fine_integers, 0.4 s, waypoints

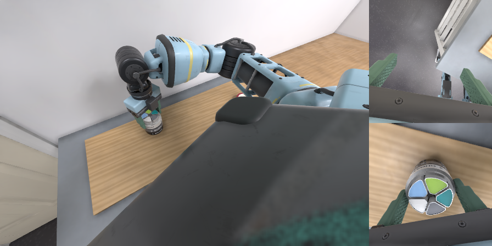R 477 -172 879, 0 0 -100, 17 -98 0, 77. L 359 318 998, -1 0 -100, 0 -100 0, 110. Base. Head -46 54. Camera 180 -52 1252, 41 -42 -81, -72 -70 0
47687,-17205,87906,31273,2731,11,7663,35895,31825,99832,31398,5,-90,11000,0,0,0,-7999,9486

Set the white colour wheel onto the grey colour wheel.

47706,-17244,87237,30560,-7231,-5,6794,36020,31816,99817,31417,4,4,11000,40,-12,0,-7994,9484
